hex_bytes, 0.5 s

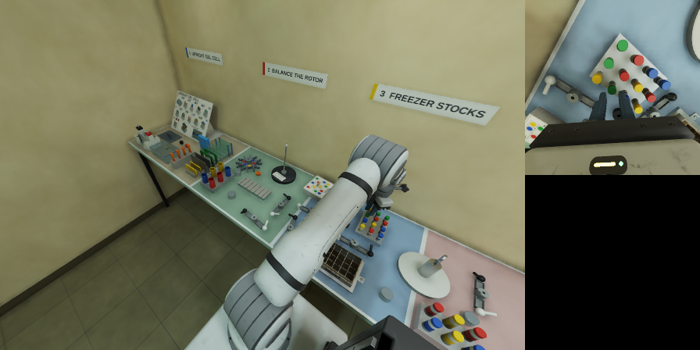R 485 709 549, -1 100 1, 11 1 -99, 21. Base. Camera 1581, 0 67 74, 100 0 0

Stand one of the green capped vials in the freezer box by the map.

8057F6949800800800C25800800800
